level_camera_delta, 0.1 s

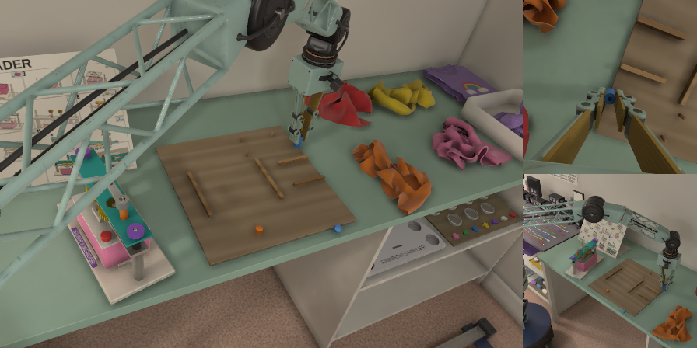R 220 729 1020, 0 100 -1, -79 0 -61, 21. Base. Camera 780, 10 66 75, 99 -14 0

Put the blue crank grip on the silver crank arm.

R500495500500500500479 B500500500
